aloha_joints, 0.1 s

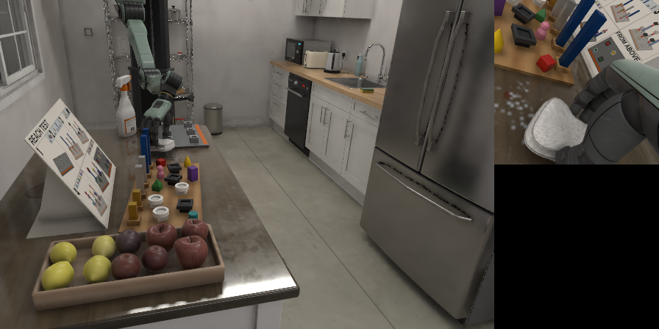R joints -40 38 67 -33 -77 51, 702 385 973, 10 -2 -99, 97 -20 10, 49, tips 19 17 149, 27 85 151, 5 85 151, -16 91 146. Torso joints 723. Base. Camera 2005 957 1462, -91 -14 -39, -17 98 4
[-0.696, 0.660, 1.165, -0.581, -1.346, 0.892, 0.43, 0.019, 0.017, 0.149, 0.027, 0.085, 0.151, 0.005, 0.085, 0.151, -0.016, 0.091, 0.146, 0.723, 0.000, 0.000, 0.000]

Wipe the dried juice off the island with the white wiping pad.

[-0.696, 0.671, 1.211, -0.571, -1.388, 0.853, 0.30, 0.019, 0.026, 0.149, 0.027, 0.082, 0.150, 0.005, 0.082, 0.150, -0.016, 0.090, 0.146, 0.723, 0.000, 0.000, 0.000]
